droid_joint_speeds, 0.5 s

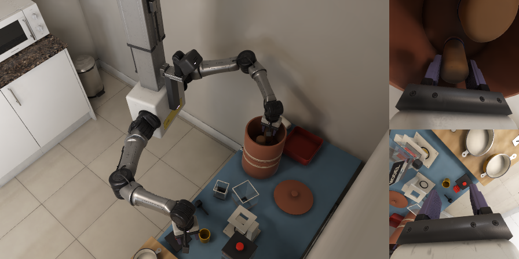R joints 130 66 -117 67 -86 100 -133, 511 -625 1118, 9 -11 -99, -77 -64 0, 58. L joints 109 23 -112 78 -69 81 139, 611 127 989, 0 0 -100, -100 2 0, 49. Torso joints 241. Base. Camera 816 -1030 2432, -31 54 -78, 89 45 -5

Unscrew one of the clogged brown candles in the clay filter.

[0.00, 0.00, 0.00, 0.00, 0.00, 0.00, 0.00, 0.38, 0.00, 0.00, 0.00, -0.01, 0.00, 0.00, 0.00, 0.37, 0.000, 0.000, 0.000, 0.000]
